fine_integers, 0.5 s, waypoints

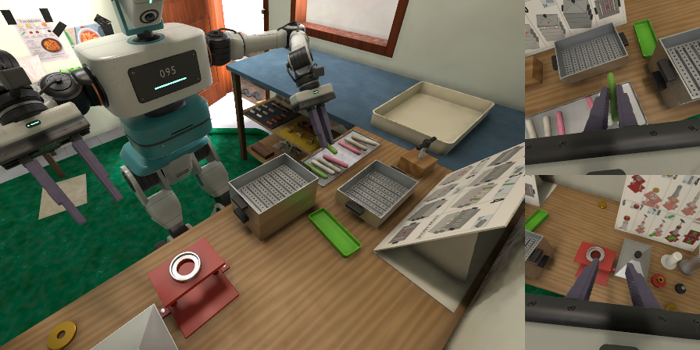R 449 -315 271, 66 7 -74, 10 -99 0, 52. L 513 280 121, 62 -17 -77, -27 -96 -1, 15. Base. Camera 858 -307 600, -54 49 -68, 69 72 -3
44927,-31545,27122,-28942,-1484,-11080,5165,51272,28048,12136,28453,-3996,10342,1457,0,0,0

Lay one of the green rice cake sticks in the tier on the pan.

44952,-31578,27100,-28931,-1487,-11079,5165,50507,12380,16069,28804,-2802,10453,1363,-1,-3,-1
